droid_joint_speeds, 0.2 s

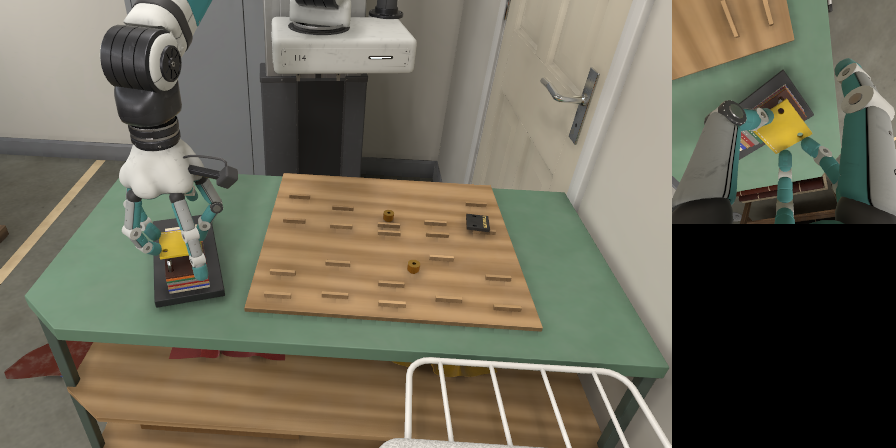R joints 22 56 59 0 64 58, 706 -264 97, 0 0 -100, 18 -98 0, 48, tips 0 -33 146, 90 -29 144, 17 27 146, -17 27 146, -99 -32 141. Torso joints 712. Base. Camera 1319 -119 540, -81 12 -57, 12 99 3

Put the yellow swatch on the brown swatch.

[-0.01, -0.01, 0.02, 0.00, -0.01, 0.01, 0.79, 0.000, 0.000, 0.000, 0.000, 0.000, 0.000, 0.000, 0.000, 0.000, 0.000, 0.000, 0.000, 0.000, 0.000, 0.000, 0.000, 0.000, 0.000, 0.00]
